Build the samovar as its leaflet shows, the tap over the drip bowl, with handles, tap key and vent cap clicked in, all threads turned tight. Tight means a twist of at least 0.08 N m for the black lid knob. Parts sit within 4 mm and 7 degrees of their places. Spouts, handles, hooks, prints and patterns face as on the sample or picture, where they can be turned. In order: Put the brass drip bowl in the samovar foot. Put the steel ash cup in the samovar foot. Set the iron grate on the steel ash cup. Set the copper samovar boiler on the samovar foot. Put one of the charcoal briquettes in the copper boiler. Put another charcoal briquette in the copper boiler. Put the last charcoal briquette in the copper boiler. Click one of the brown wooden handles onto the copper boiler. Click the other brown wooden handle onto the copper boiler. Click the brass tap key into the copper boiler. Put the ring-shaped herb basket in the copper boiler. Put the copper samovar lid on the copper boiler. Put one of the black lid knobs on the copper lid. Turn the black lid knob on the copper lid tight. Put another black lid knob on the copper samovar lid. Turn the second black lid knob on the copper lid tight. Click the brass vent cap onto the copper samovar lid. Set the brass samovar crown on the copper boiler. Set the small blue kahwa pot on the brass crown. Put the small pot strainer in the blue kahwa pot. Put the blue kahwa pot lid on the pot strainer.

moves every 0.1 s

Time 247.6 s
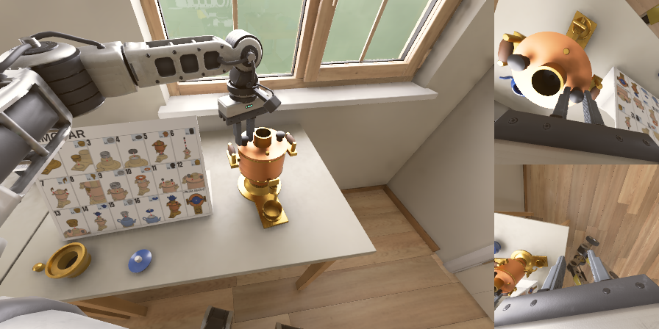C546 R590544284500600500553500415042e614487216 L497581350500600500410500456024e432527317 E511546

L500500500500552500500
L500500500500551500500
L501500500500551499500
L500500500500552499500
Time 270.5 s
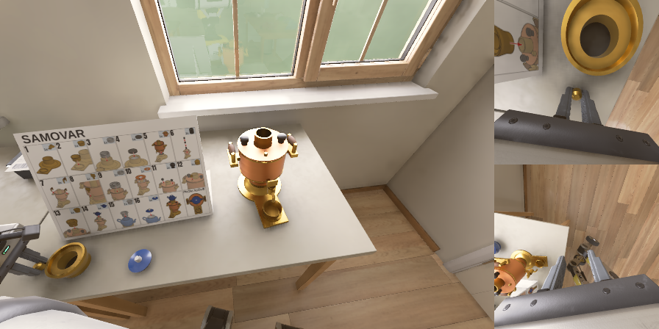C546 R590543284500600500553500415042e614487216 L366631284500600500514500401018e372532227 E511546

L500494500
L500487500
L501477500
L503468501499499500500e503495485
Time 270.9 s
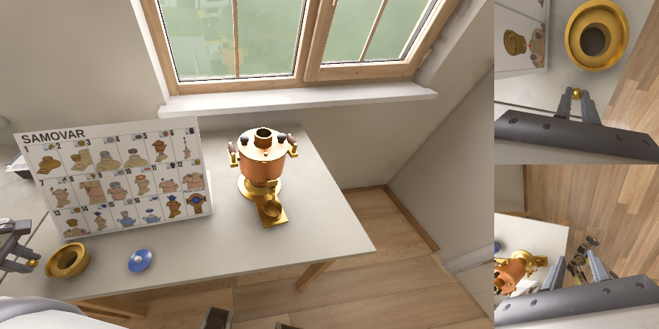C546 R590543284500600500553500415042e614487216 L366623285500600500514500401018e373531224 E511546

L510464504499496500500e503497486
L519466508500492500500
L533472513500486500500
L546478517500481500500
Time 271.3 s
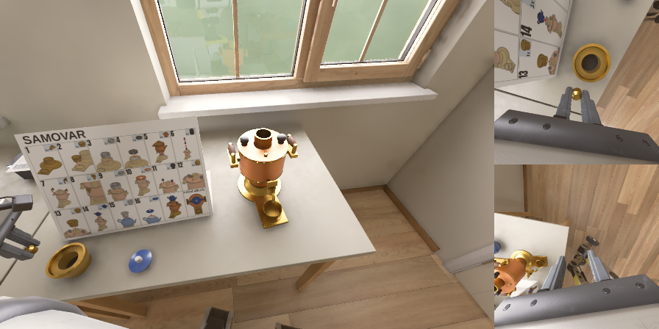C546 R590544284500600500553500415042e614487216 L377610289500600500530500404018e374530221 E511546

L552480520500479500500e494505518
L554481520500477500500
L554481520500477499500
L554480521500477499500
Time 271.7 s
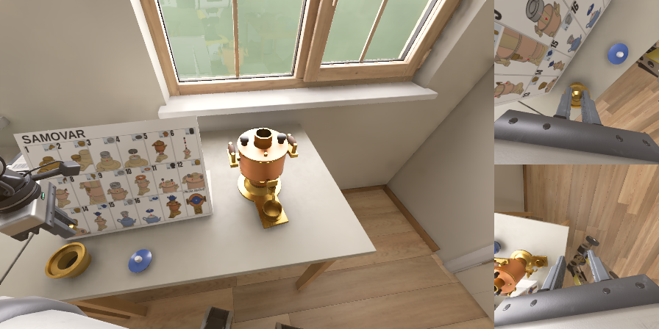C546 R590544284500600500553500415042e614487216 L398602296499600500555501417018e371531231 E511546

L554480521500477500500
L555481520500477500500
L555481520500476499500
L554481521500476499500
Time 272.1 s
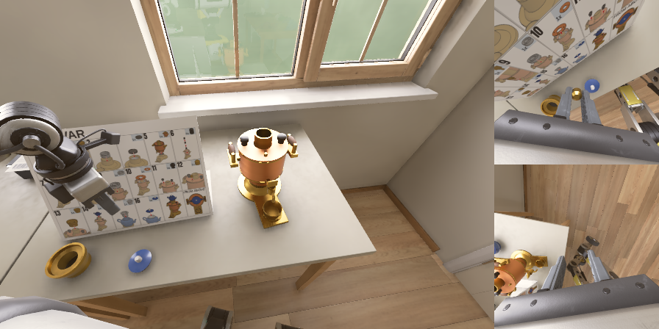C546 R590544284500600500553500415042e614487216 L424593306499600500583501444018e371531255 E511546

L554481521500477500500
Re500500501 L554481521500477500500e524492564
L555482521500476499500
L555483521500476500500
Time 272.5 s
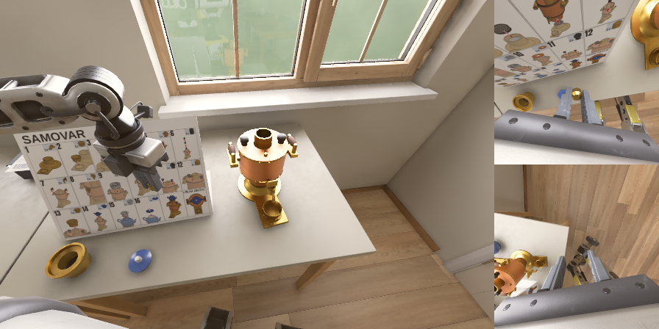C546 R590544284500600500553500415042e614487216 L448585316499600500597501475018e381529282 E511546

L556484520500477500500
L556484521501477499500
L555485521501477499500e547488540
L555485521500477500500e550486535
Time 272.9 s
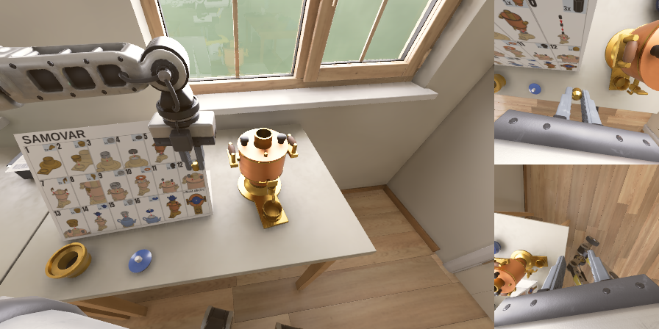C546 R590544284500600500553500415042e614487216 L472578325499600500600501509018e400524303 E511546

L556484521500476500500
L556484521501476500500
L554485520501478499500
L551487519501479499500
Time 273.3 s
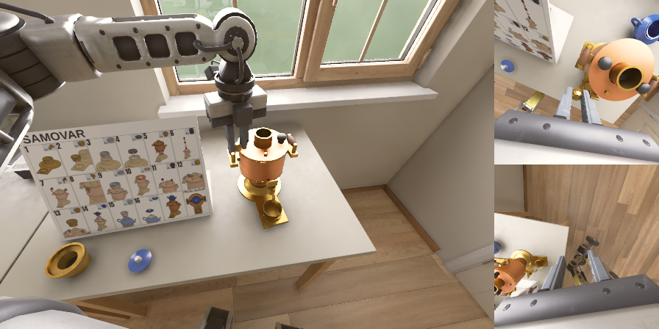C546 R590543284500600500553500415042e614487216 L496571334499600500591501542018e424519315 E511546

L544491517500481499500
L536497514500485500500
L525508510501490500500
L515517507501493500500
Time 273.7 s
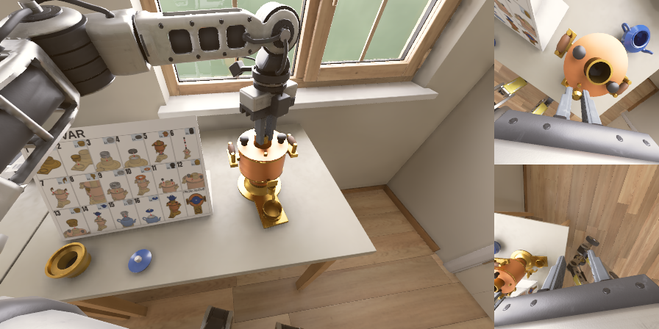C546 R590543284500600500553500415042e614487216 L509571338499600499581501559018e441518317 E511546

L507517504
L503512501
hold
hold
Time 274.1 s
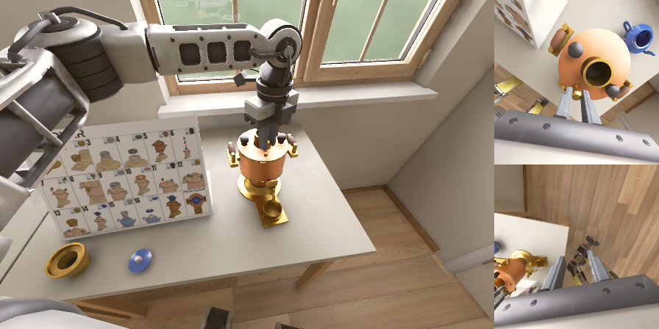C546 R590543284500600500553500415042e614487216 L511576339499600500579501561018e443521318 E511546

L499500500
hold
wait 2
L500501500
L499503500
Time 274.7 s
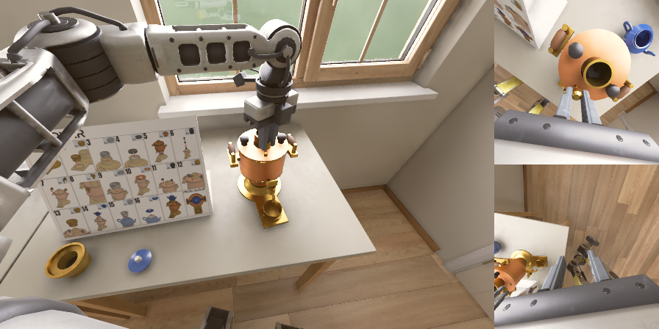C546 R590543284500600500553500415042e614487216 L511576339499600500579501561018e443521318 E511546

L499505499
L499506499
L500506499
L500505499
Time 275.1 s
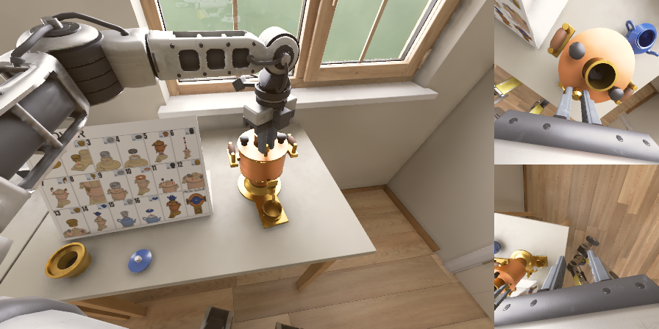C546 R590543284500600500553500415042e614487216 L511579339499600500579501561018e442522318 E511546

L500505499
L500505500
L500506500
L500506500
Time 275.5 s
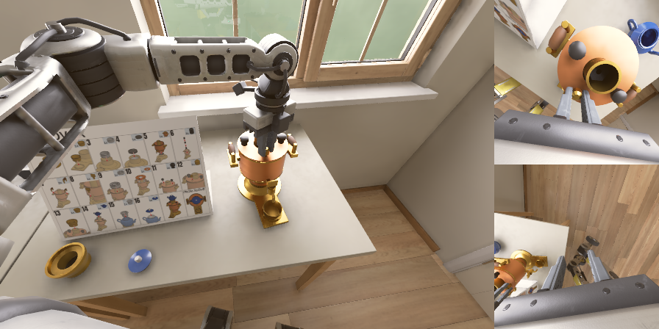C546 R590543284500600500553500415042e614487216 L511581339499600500579501561018e442523318 E511546

L500505500
L500505500
L500504500
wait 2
L500503500
hold
L500504500
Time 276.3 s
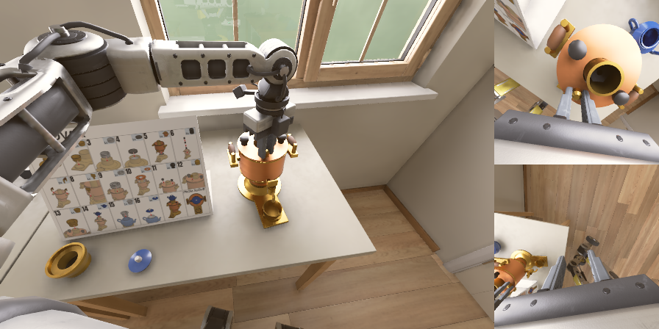C546 R590543284500600500553500415042e614487216 L511583339499600500579501561018e442524318 E511546

L500505500
hold
hold
L500506500
L500507500
L500508500
L500509500
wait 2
L499510500
L499511500
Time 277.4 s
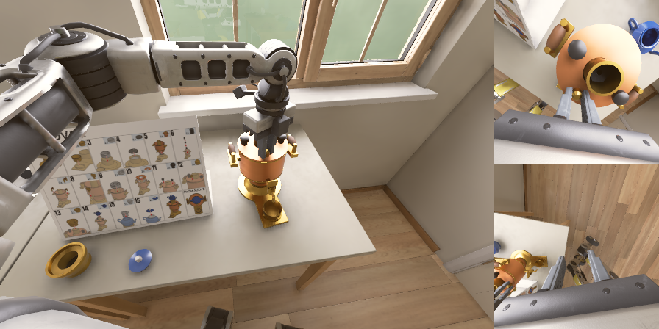C546 R590543284500600500553500415042e614487216 L511583339500600500579500561018e442524319 E511546

L499512500
L499512500
hold
hold
L499511500
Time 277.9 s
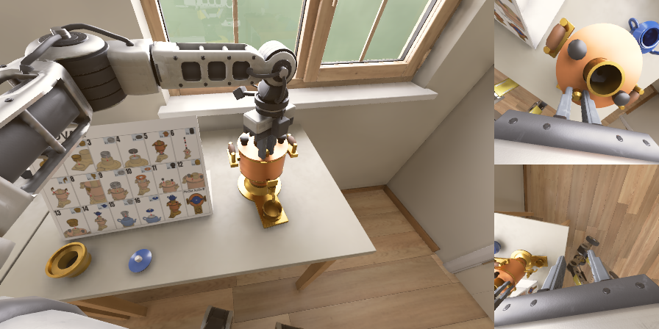C546 R590543284500600500553500415042e614487216 L511583339500600500579500561018e442525319 E511546

L499512500
L499513500
L499513500
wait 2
L499506500
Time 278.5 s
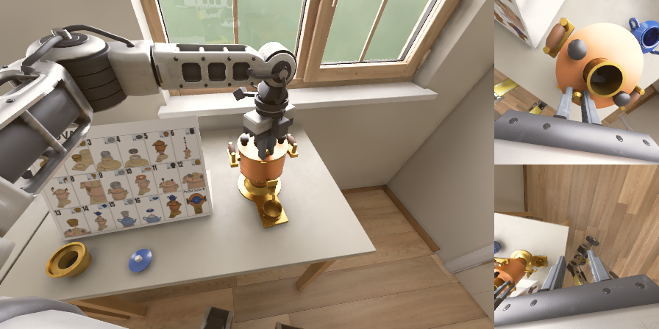C546 R590543284500600500553500415042e614487216 L511584339500600500579500561018e442525319 E511546

L499500500
L499499500
hold
hold
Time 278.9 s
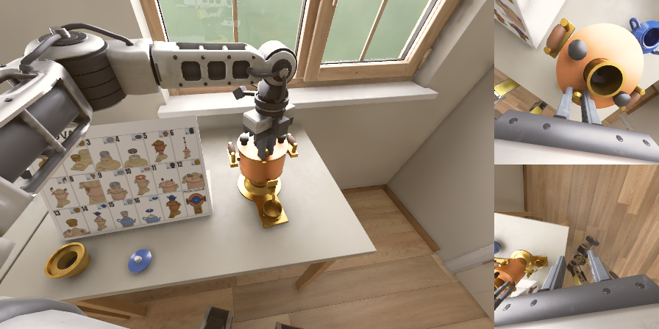C546 R590543284500600500553500415042e614487216 L511583339499600500579501561018e442524318 E511546

hold
L500500500500499500510
L500500500500499500508
hold
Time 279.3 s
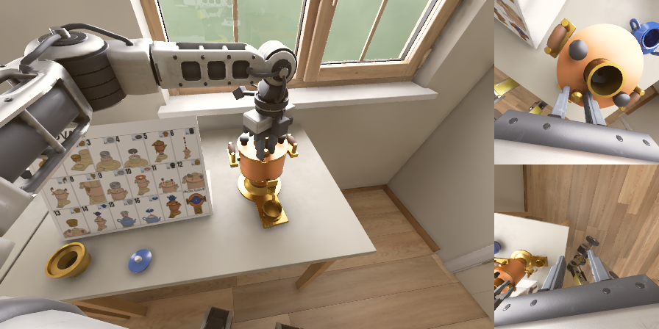C546 R590543284500600500553500415042e614487216 L511583339499600500578501562028e442524318 E511546

hold
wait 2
L500496500
L500491500
L500486500
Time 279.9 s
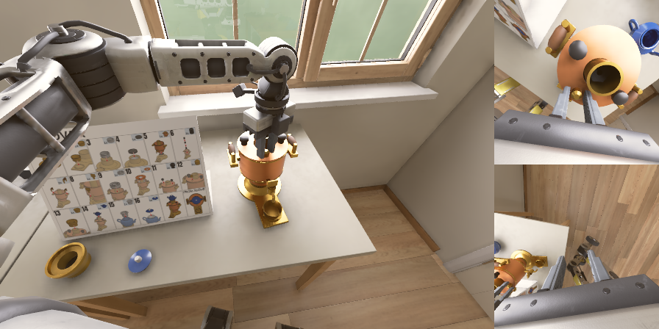C546 R590543284500600500553500415042e614487216 L511582339499600500579501562026e442524318 E511546

L500483500500500500484
L500487500502500500500
L501493499504500499490
L500500499504500499500
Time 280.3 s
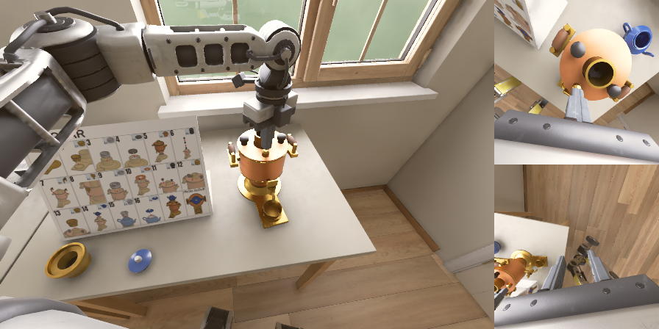C546 R590543284500600500553500415042e614487216 L511576339499600502579499562000e442521318 E511546

L500504500503500500500
L500506501
L500506500
L500504500
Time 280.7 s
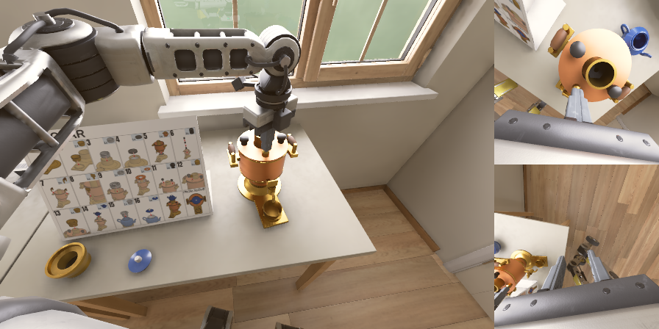C546 R590543284500600500553500415042e614487216 L511578339500600505579497562000e441521318 E511546

hold
hold
L500501500
L500503500
L500504500
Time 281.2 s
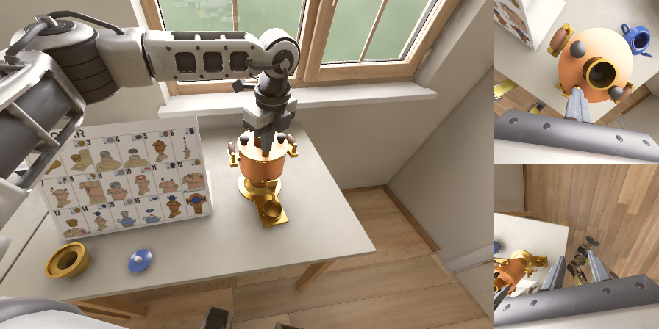C546 R590543284500600500553500415042e614487216 L511579339500600505579497562000e441522318 E511546

L500504501
L500506501
L500507501
L500509501
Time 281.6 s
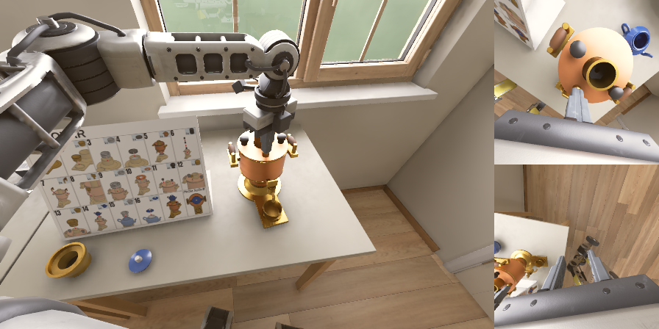C546 R590543284500600500553500415042e614487216 L511579339500600505579497562000e441522318 E511546

L500510501
hold
hold
L499511501
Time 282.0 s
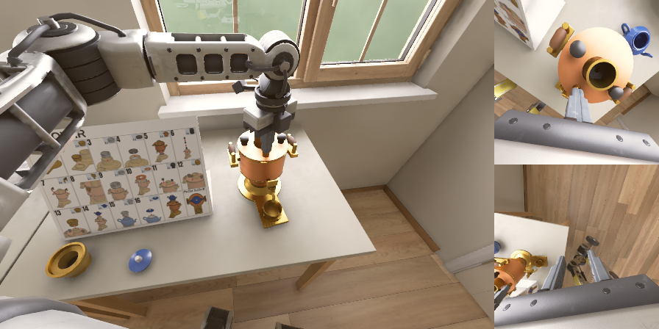C546 R590543284500600500553500415042e614487216 L511579339500600506579497562000e441522318 E511546

L499512501
L500513501
L500514501
hold
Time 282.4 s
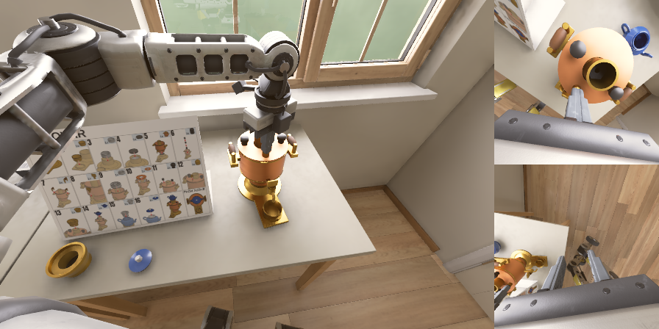C546 R590543284500600500553500415042e614487217 L511579339500600506579496562000e441522318 E511546

hold
L500510501
L500506501
L500501500
L500495500
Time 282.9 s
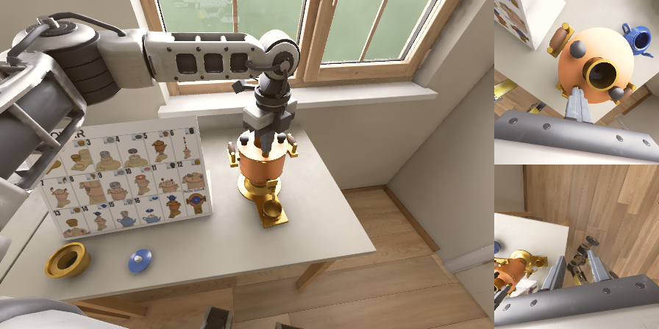C546 R590543284500600500553500415042e614487216 L511579339499600505579497562000e441522318 E511546

L500492500
L500492500
L500496500
hold
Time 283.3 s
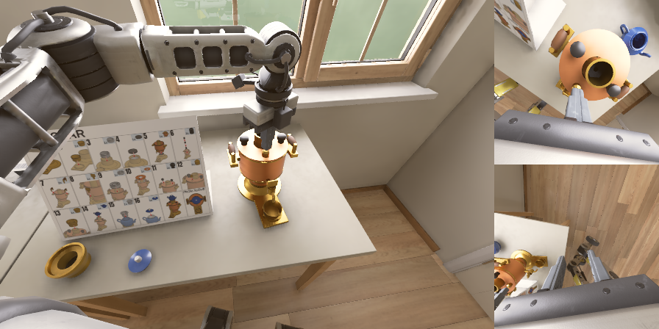C546 R590543284500600500553500415042e614487216 L511576339500600505579497562000e441521318 E511546

hold
L500495500
L500490500500499500510
L500484502500497500509
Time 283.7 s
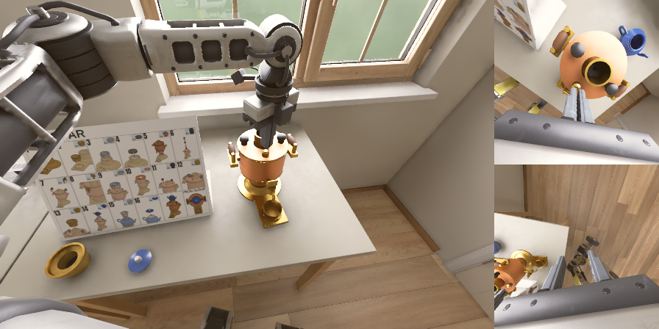C546 R590543284500600500553500415042e614487216 L511573339500600505578497563009e441520318 E511546

L500480503499493500522
L499483506499487500500e503488498
L499489508499482500540
L499494511499476500500
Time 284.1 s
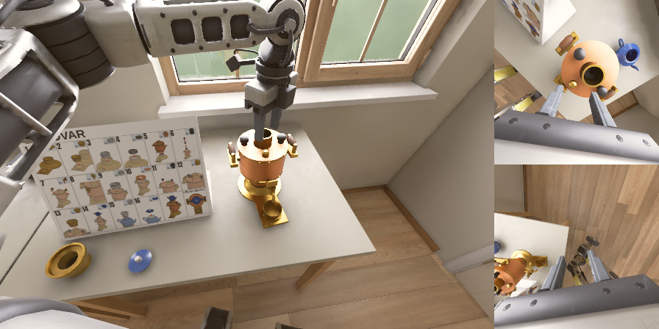C546 R590544284500600500553500415042e614487216 L511567342499600504562498578050e443516317 E511546

L499497513499472499510
L498499515499469499500
L498500515498469499500
L499502513498472499500
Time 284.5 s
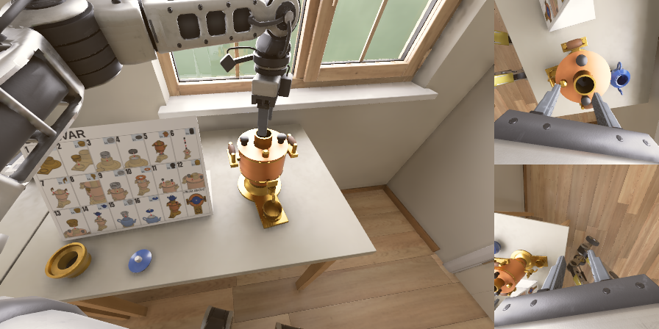C546 R590544284500600500553500415042e614487216 L510567347499600501527499596060e445515317 E511546

L500504511499476499500
L500505509500481499500
L500506507500485499500
L499507505500490500500
